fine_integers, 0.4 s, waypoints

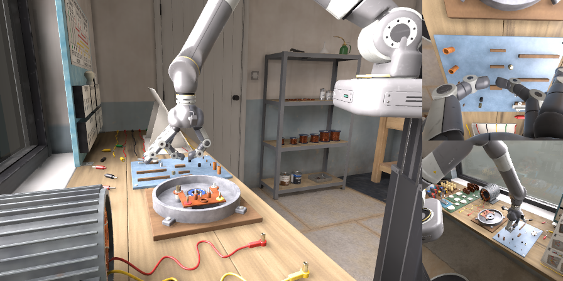R 602 28 45, 1 0 -100, 87 49 1, 10, tips 0 -18 158, 30 125 157, 0 16 160, -30 124 158. Base. Camera 339 792 286, 22 -95 -22, -97 -23 0
60174,2841,4502,15795,27080,127,1028,0,-1778,15812,3034,12469,15685,0,1579,16025,-3034,12352,15813,0,0,0

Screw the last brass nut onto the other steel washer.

62308,-5030,3809,5074,30994,-8,1005,0,-1817,15808,3034,12497,15660,0,1580,16015,-3034,12498,15740,7,3,-1
